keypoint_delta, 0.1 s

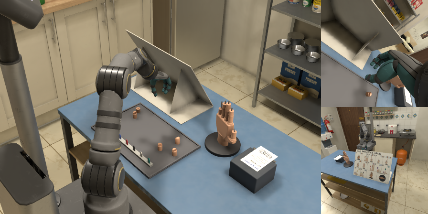R -5 930 1354, 1 100 0, 84 -1 55, 28, tips 13 19 105, 20 60 106, 5 59 106. Base. Camera 1111, 0 59 80, 100 0 0

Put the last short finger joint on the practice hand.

R446532544496499495500500504t500500500i500500500m500500500 B500500500
